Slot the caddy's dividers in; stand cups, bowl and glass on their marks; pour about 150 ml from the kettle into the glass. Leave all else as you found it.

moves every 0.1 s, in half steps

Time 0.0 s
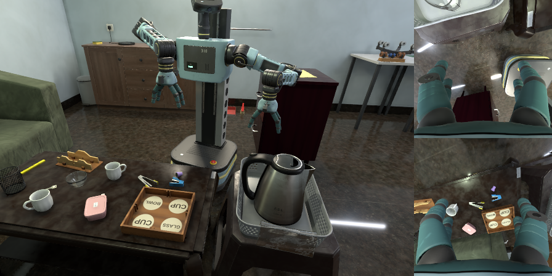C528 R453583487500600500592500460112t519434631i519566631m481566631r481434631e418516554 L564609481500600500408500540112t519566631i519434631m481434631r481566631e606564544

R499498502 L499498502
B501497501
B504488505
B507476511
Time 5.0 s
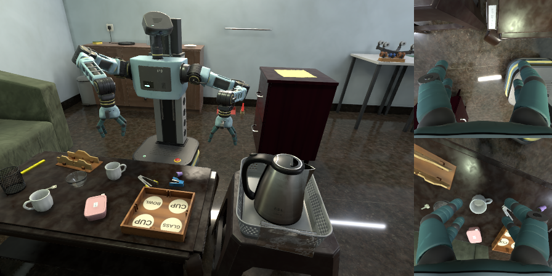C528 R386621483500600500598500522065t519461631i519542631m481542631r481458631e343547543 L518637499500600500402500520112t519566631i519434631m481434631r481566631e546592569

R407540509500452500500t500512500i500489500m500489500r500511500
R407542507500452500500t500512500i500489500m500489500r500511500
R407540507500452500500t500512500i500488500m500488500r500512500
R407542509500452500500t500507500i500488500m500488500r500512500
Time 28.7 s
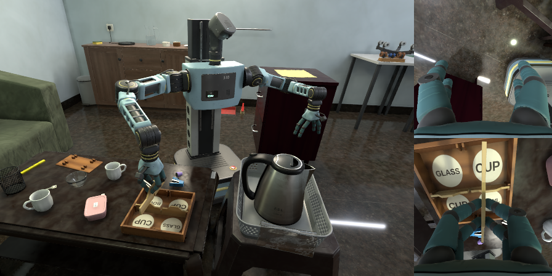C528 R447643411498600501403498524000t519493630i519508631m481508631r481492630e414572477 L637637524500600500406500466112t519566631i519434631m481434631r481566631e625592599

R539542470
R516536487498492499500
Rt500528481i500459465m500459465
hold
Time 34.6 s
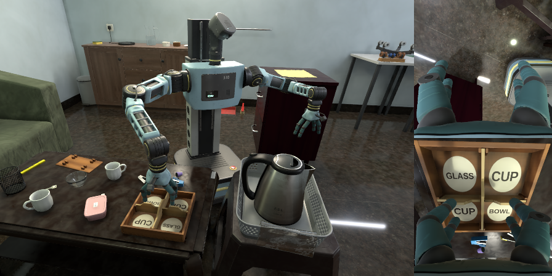C528 R453649407498600501401498513087t519448631i519551631m481551631r481448631e420575473 L637637525500600500406500466112t519566631i519434631m481434631r481566631e625592599

B500498499
B497491497
B493479492
B489466487
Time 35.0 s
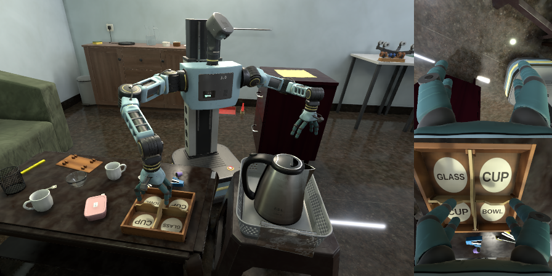C528 R444649408497600501401497515087t519448631i519551631m481551631r481448631e415575474 L631638522499600500405499468112t519566631i519434631m481434631r481566631e621592598

B485455483
B482447481
B481443479
B481442478
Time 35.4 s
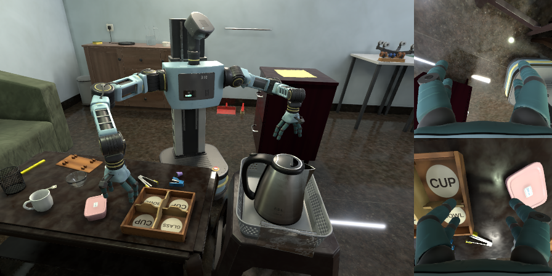C528 R410649411498600501402498521087t519448631i519551631m481551631r481448631e386575478 L603637514500600500404500473112t519566631i519434631m481434631r481566631e599592591

B481444479
B483449481
B486458484
B490468488
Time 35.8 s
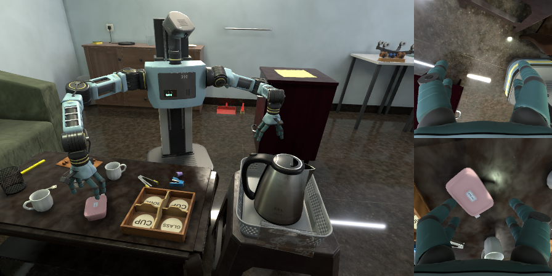C528 R380650416498600501403498526087t519448631i519551631m481551631r481448631e358575485 L578637509500600500402500478112t519566631i519434631m481434631r481566631e577592585

B494481493
hold
hold
hold
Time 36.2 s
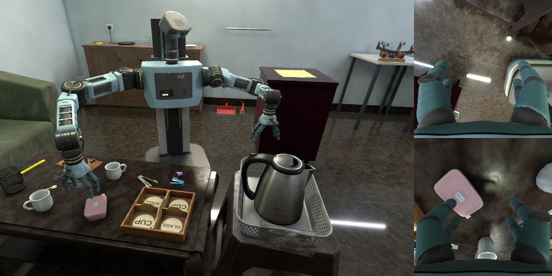C528 R376649417498600501404498527087t519448631i519551631m481551631r481448631e352575486 L575637508500600500402500479112t519566631i519434631m481434631r481566631e572592583

hold
hold
hold
hold
R489488517
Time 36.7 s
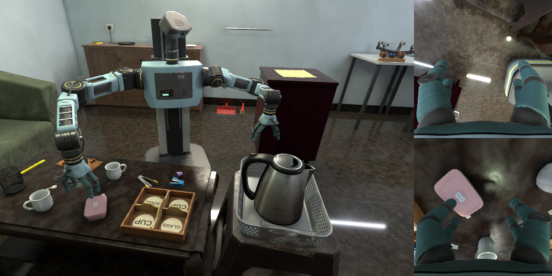C528 R376649417498600501404498527087t519448631i519551631m481551631r481448631e352575486 L575637508500600500402500479112t519566631i519434631m481434631r481566631e572592583

R476476534500498500500
R457460556
R445448571499496497500
R438440583499494497500
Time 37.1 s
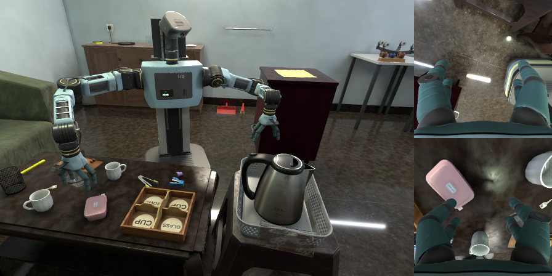C528 R370644424498600500403498526087t519448631i519551631m481551631r481448631e344573494 L575637508500600500402500479112t519566631i519434631m481434631r481566631e572592584

R435438586501494498500
R433436590503494499500
R433436590503494499500
R434436588
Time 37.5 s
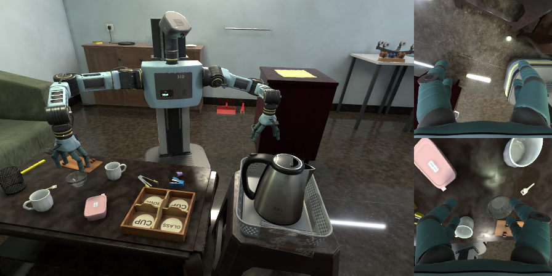C528 R359634438499600499403499522087t519448631i519551631m481551631r481448631e332572510 L575637508500600500402500479112t519566631i519434631m481434631r481566631e572592583

R437440585501496498500
R449450571
R460462553503496499500
R476478534
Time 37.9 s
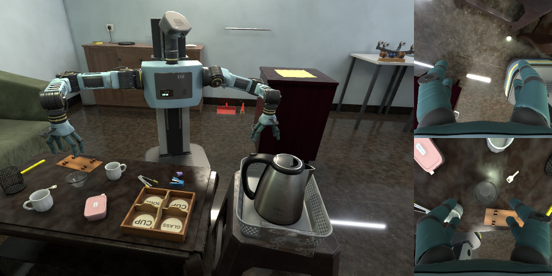C528 R350625451500600499402500520087t519448631i519551631m481551631r481448631e327573524 L575637508500600500402500479112t519566631i519434631m481434631r481566631e572592583

hold
hold
hold
hold
hold
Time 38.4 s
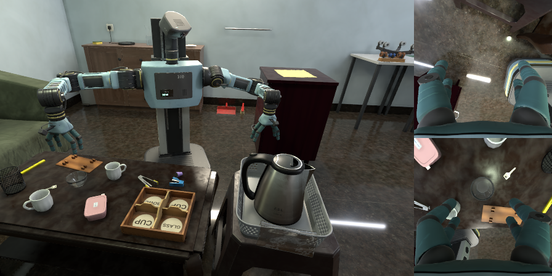C528 R349624453500600500402500520087t519448631i519551631m481551631r481448631e326573526 L575637508500600500402500479112t519566631i519434631m481434631r481566631e572592583

R500508500e500510500 L499508502e500508500
R500522500e500526500 L499522502e500522500
R500540500e500542500 L499540502e500540500
R499556502e499552502 L500556500e500550500
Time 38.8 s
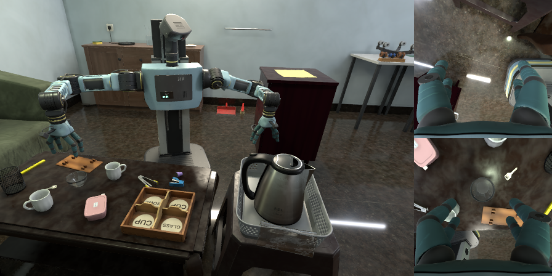C528 R349628452500600500402500520087t519448631i519551631m481551631r481448631e326577525 L574642508500600500402500479112t519566631i519434631m481434631r481566631e572595583

R499562502e499554502 L500562500e500556500
R499560502e499556502 L500562500e500556500
R499558502e499556502 L499558502e500556500
R499556502e500556500 L501556503e500556500
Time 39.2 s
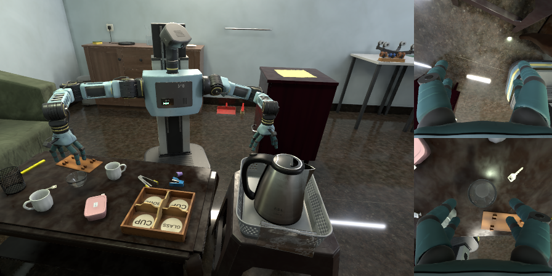C528 R348639453500600500402500520087t519448631i519551631m481551631r481448631e326586526 L574652508500600500402500479112t519566631i519434631m481434631r481566631e572604584

R500554500e500556500 L501554503e500556500
R500554500e500556500 L500554500e500556500
R500548500e500554500 L500548500e501554498
R499536502e500550500 L500536500e501548498
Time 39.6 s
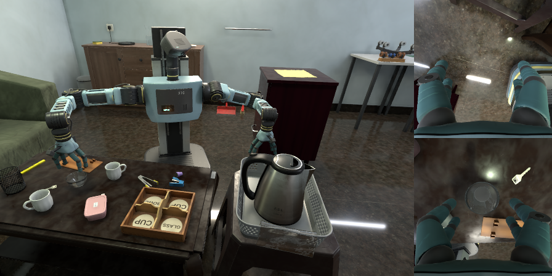C528 R348647452500600500402500520087t519448631i519551631m481551631r481448631e326595525 L575661508500600500402500479112t519566631i519434631m481434631r481566631e572614583

hold
hold
hold
hold
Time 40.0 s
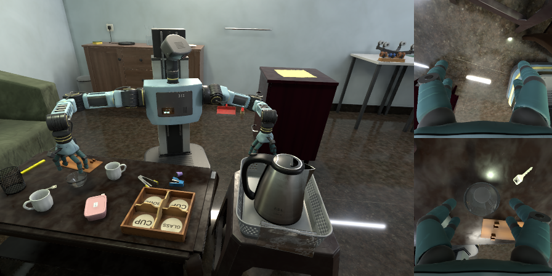C528 R348649453500600500402500520087t519448631i519551631m481551631r481448631e326599526 L575662508500600500402500479112t519566631i519434631m481434631r481566631e572617583

R503522499
R505542498
R504556500
R502556501497502501500
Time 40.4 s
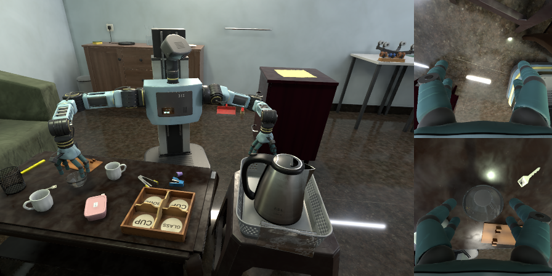C528 R349656452500600501402500520087t519448631i519551631m481551631r481448631e327599525 L575662508500600500402500479112t519566631i519434631m481434631r481566631e572617583

R501546503 L499500502
R499534502498500499500
R500520500
hold
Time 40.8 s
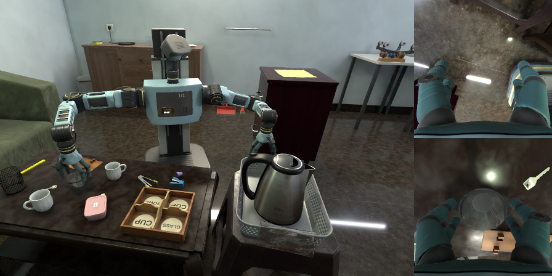C528 R349661452500600500402500520087t519448631i519551631m481551631r481448631e326600525 L575663508500600500402500479112t519566631i519434631m481434631r481566631e572618583

hold
hold
hold
Rt500512500i500489500m500489500r500512500
hold
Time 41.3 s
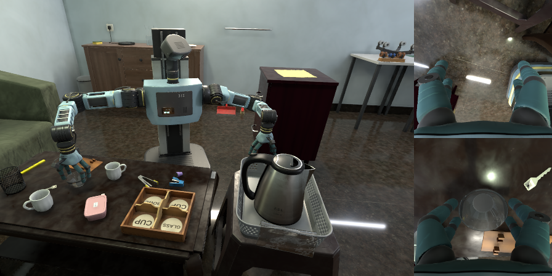C528 R349661452500600500402500520077t519454631i519547631m481547632r481453631e326600525 L575663508500600500402500479112t519566631i519434631m481434631r481566631e572618583

Rt500511500i500489500m500489500r500512500
Rt500501500i500497500m500498500r500503500
R499498502t500504500i500491500m500491500r500509500
Rt500509499i500484499m500484499r500516499
R499484502t500510499i500483499m500483499r500517499
R500460500
R504428500
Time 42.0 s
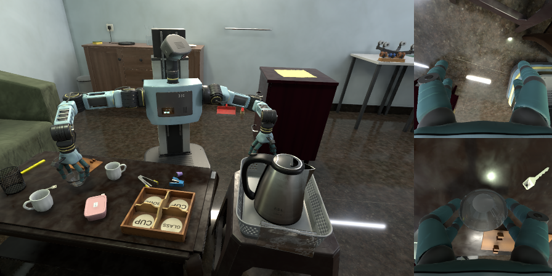C528 R349659452500600500402500520069t519458631i519543631m481544631r481457631e326600525 L575663508500600500402500479112t519566631i519434631m481434631r481566631e572618583

R511400498
R534394489500494500500
R566412478500488500500
R598442467500484500500
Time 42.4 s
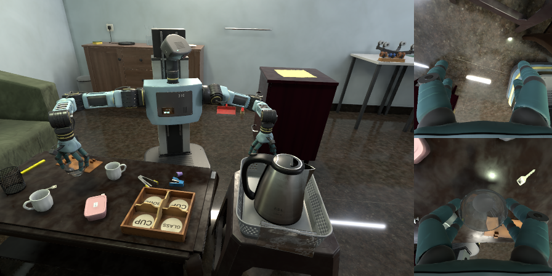C528 R354644451500600499401500517069t519458631i519543631m481544631r481457631e327598522 L575663508500600500402500479112t519566631i519434631m481434631r481566631e572618583

R618472461500482500500
R627492459500480500500
R630502457500478500500
R632504458500478500500e557476408
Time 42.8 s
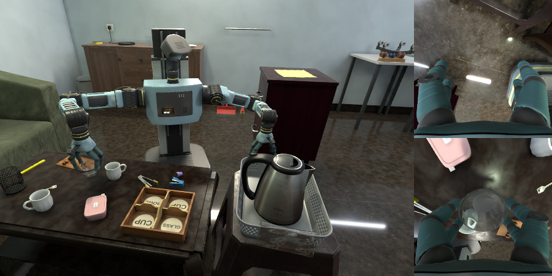C528 R374640444500600500400500506069t519458631i519543631m481544631r481457631e333594508 L575663508500600500402500479112t519566631i519434631m481434631r481566631e572618583

R632504458500478500500
R632504456498478499500
R632504456499478497500
R632504456499478497500
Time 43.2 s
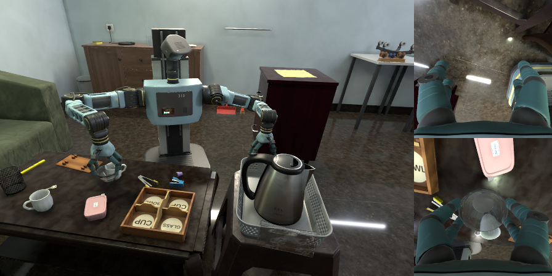C528 R396641437499600500400499493069t519458631i519543631m481544631r481457631e345591493 L575663508500600500402500479112t519566631i519434631m481434631r481566631e572618583

R632504458499478497500
R632504456498478499500
R632504456498478499500e609490439
R630504456498478499500
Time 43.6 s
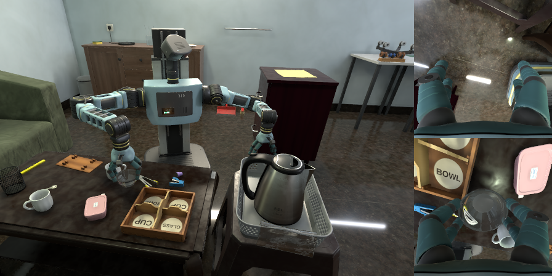C528 R418642430499600501402499481069t519458631i519543631m481544631r481457631e362589481 L575663508500600500402500479112t519566631i519434631m481434631r481566631e572618583

R628502457499480497500
R613506462499482497500
R588510472496486499500
R554512482496490499500
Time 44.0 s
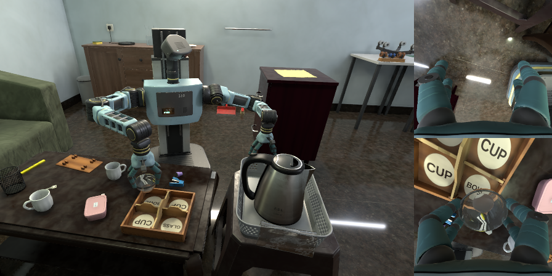C528 R438643423500600501404500470069t519458631i519543631m481544631r481457631e381589474 L575663508500600500402500479112t519566631i519434631m481434631r481566631e572618583

R527508491
hold
hold
hold
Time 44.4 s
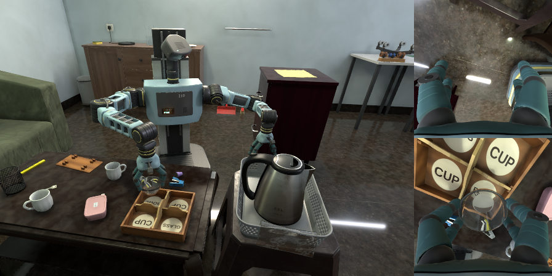C528 R441644422500600500405500468069t519458631i519543631m481544631r481457631e385590474 L575663508500600500402500479112t519566631i519434631m481434631r481566631e572618584

hold
R496514499
R496532499
R496550499
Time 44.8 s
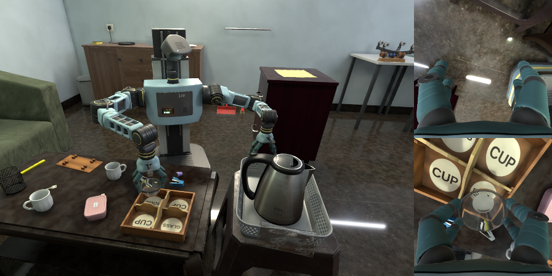C528 R441648422500600500405500468069t519458631i519543631m481544631r481457631e385591474 L575663508500600500402500479112t519566631i519434631m481434631r481566631e572618584

R498556499
R497554501
R497550501
R497538501
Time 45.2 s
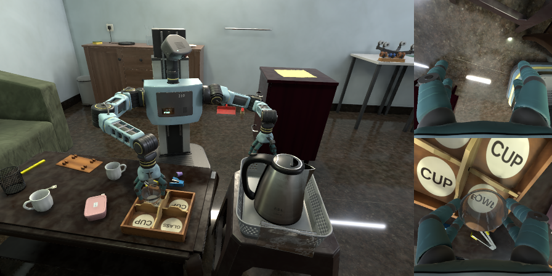C528 R441657422500600500405500468069t519458631i519543631m481544631r481457631e385595473 L575663508500600500402500479112t519566631i519434631m481434631r481566631e572618584

R499528502
R500516500
hold
hold
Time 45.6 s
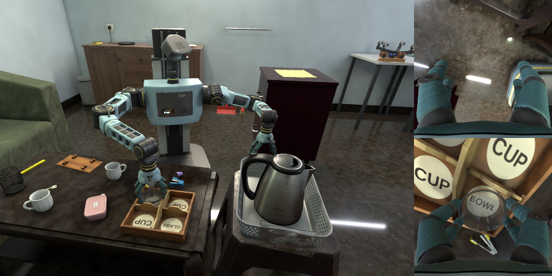C528 R441660421500600500405500468069t519458631i519543631m481544631r481457631e385597473 L575663508500600500402500479112t519566631i519434631m481434631r481566631e572618584

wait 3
Rt500504500i500492500m500492500r500508500
Rt500501500i500501500m500501500r500501500
R499500502501500498500t500498500i500502500m500502500r500498500
Rt500496500i500504500m500504500r500496500
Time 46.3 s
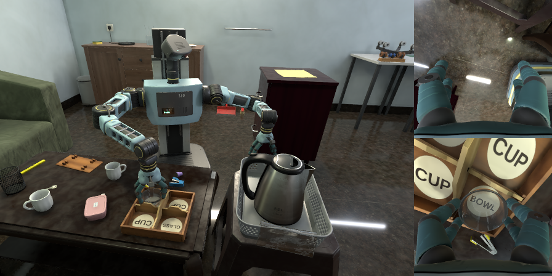C528 R441660422500600500405500468073t519456631i519546631m481545631r481455631e385597473 L575663508500600500402500479112t519566631i519434631m481434631r481566631e572618584

Rt500491500i500507500m500508500r500493500
R497500501t500491500i500507500m500509500r500493500
Rt500495500i500503500m500510500r500496500
Rt499500500m500511499r500499500
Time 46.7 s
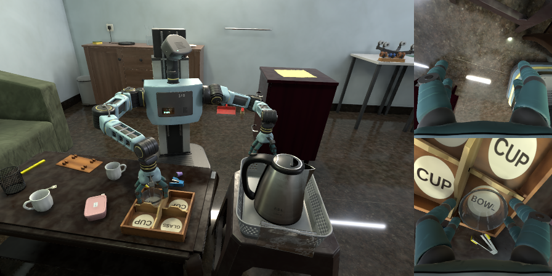C528 R442660422500600500405500468087t519448631i519551631m481546632r481449631e385597473 L575663508500600500402500479112t519566631i519434631m481434631r481566631e572618584

R494490500m500512498
R489470500500502500500t500501500m500513498
R468456499500506500500m500506499
R436452499500512500500m500497500
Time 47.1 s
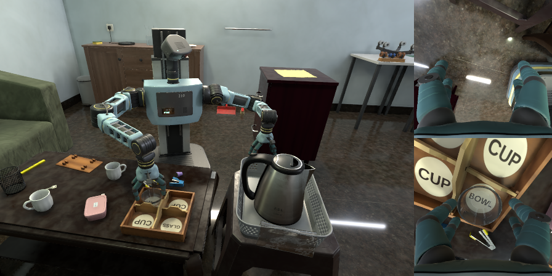C528 R439655421500600500405500470086t519449631i519551631m481557631r481449631e383595473 L575663508500600500402500479112t519566631i519434631m481434631r481566631e572618583

R403462497500518500500m500494500
R379476497500522500500
R367486494500524500500
R363490495500526500500
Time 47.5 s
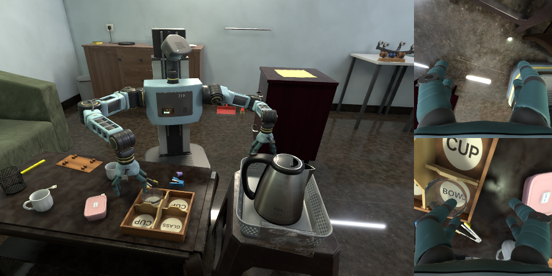C528 R419651420501600499402500482086t519449631i519551631m481552631r481449631e370593477 L575663508500600500402500479112t519566631i519434631m481434631r481566631e572618583

R361492494502526501500e424492537
R360492496502526501500
R360492496502526501500
R360494496500526500500
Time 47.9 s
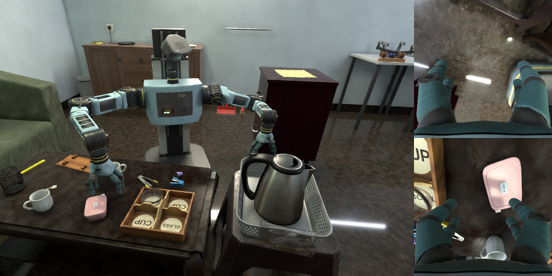C528 R396650419501600500400501497086t519449631i519551631m481551631r481449631e357592483 L575663508500600500402500479112t519566631i519434631m481434631r481566631e572618584

R359492493500528500500
R361492494499526502500
R361492494501526503500
R361492494499526502500
